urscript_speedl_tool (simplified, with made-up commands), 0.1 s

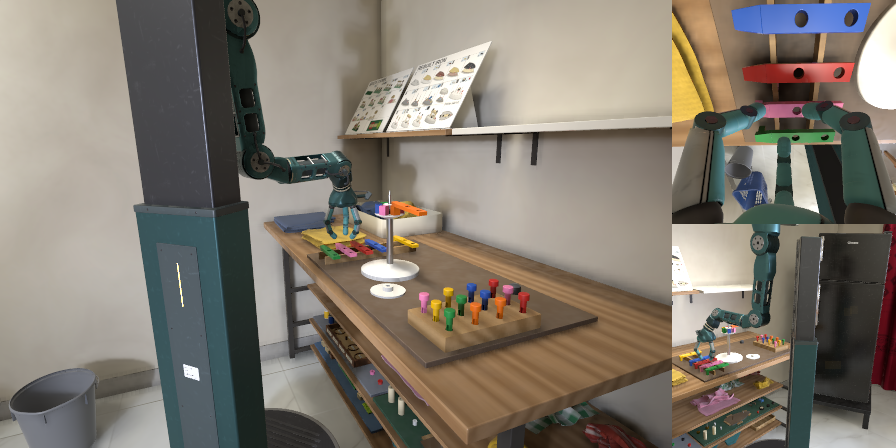R 16 305 1241, 0 100 -1, -17 -1 -98, 50, tips 0 -34 153, 29 17 152, -28 16 153. Base. Camera 401, -1 21 98, 100 3 0

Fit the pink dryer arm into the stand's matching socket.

speedl(in_tool([0.002, -0.002, 0.013, 0.00, 0.00, 0.00]), a=5)
rq_move(170)
set_thumb([0.000, 0.000, 0.000])
set_index([0.000, 0.000, 0.000])
set_middle([0.000, 0.000, 0.000])
set_base([0.000, 0.000, 0.00])
